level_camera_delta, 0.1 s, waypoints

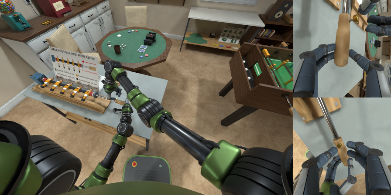R -221 621 441, 4 100 6, 55 -7 83, 21, tips 0 -19 145, 12 18 146, -12 18 146. L -156 673 406, -23 60 76, 22 -73 65, 26, tips 0 22 145, 12 -21 146, -12 -22 146. Base. Camera 1543, 0 82 57, 100 0 0

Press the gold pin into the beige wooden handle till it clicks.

R508514511500500500499t500500500i500501500m500500500 L498500501500500500485t500485495i500510497m500511496 B500500500
